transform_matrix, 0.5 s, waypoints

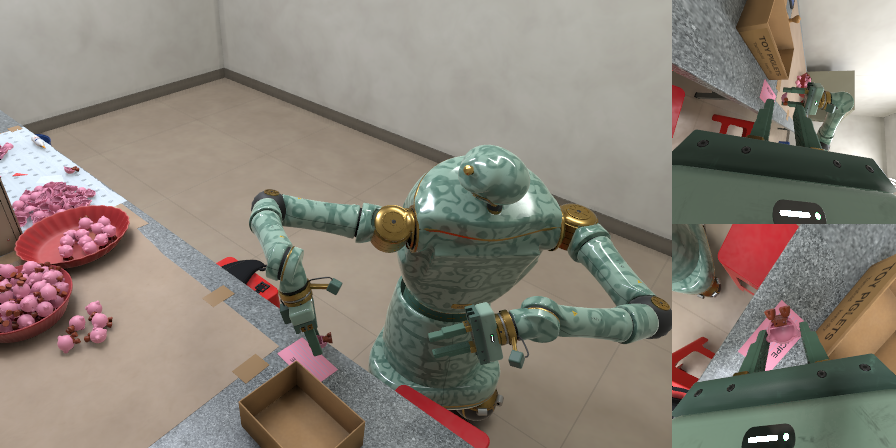R 470 -441 75, 19 30 -93, 98 6 21, 43. L 550 -199 150, 3 -96 -29, -31 -29 91, 28. Camera 1239 -469 945, -81 7 -58, 6 100 3
right matrix: -0.118 0.975 0.187 0.470 0.952 0.057 0.301 -0.441 0.283 0.214 -0.935 0.075; gripper: 0.043
left matrix: 0.952 -0.305 0.026 0.550 -0.065 -0.286 -0.956 -0.199 0.299 0.909 -0.292 0.150; gripper: 0.028

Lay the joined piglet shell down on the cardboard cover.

right matrix: -0.042 0.999 0.033 0.402 0.991 0.046 -0.123 -0.570 -0.125 0.028 -0.992 0.052; gripper: 0.033
left matrix: 0.952 -0.304 0.025 0.550 -0.066 -0.287 -0.956 -0.199 0.297 0.909 -0.293 0.151
